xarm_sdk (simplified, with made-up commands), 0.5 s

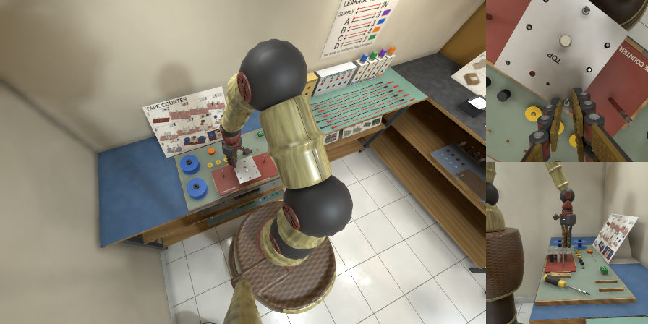R 466 -16 901, 0 0 -100, -52 86 0, 14. Camera 35 160 1728, 43 -23 -87, -47 -88 0
arm.set_servo_cartesian([465.6, -15.5, 901.3, -179.8, 0.1, -148.8])
arm.set_gripper_position(89)

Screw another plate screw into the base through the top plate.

arm.set_servo_cartesian([462.5, -12.2, 901.4, -180.0, 0.0, -80.8])
